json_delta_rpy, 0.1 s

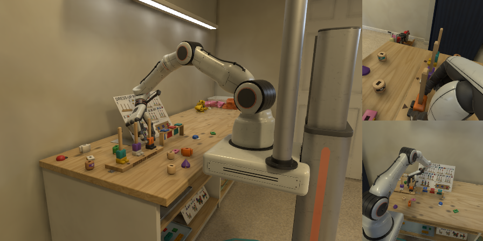R 578 -51 69, -47 -1 -88, 0 100 -1, 19, tips 22 38 177, 21 93 178, 10 63 89, -14 60 80, -31 59 73. Base. Camera -113 870 415, 47 -86 -21, -88 -48 0

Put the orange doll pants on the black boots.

{"arm": {"position": {"x": 0.2, "y": -0.6, "z": 1.1}, "grip": 0.04, "thumb": {"thumb_x": -0.1, "thumb_y": -7.0, "thumb_z": 1.0}, "index": {"index_x": -1.0, "index_y": 7.0, "index_z": 1.0}, "middle": {"middle_x": 0.0, "middle_y": -1.8, "middle_z": -0.1}, "ring": {"ring_x": 0.4, "ring_y": -1.3, "ring_z": 0.3}}}
